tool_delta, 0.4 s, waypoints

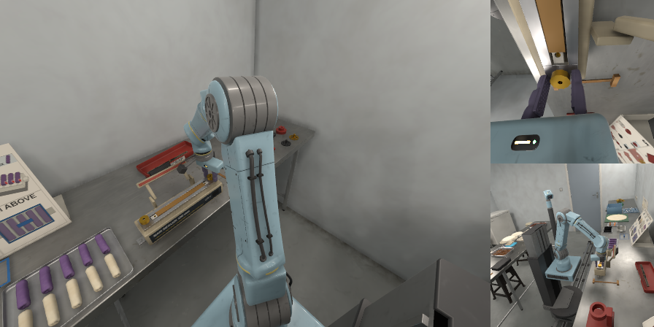R -151 469 523, 0 100 0, -85 -1 52, 35. Base. Camera 551, 0 62 78, 100 0 0

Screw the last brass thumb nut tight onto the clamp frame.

R513494500500500400500 B500500500
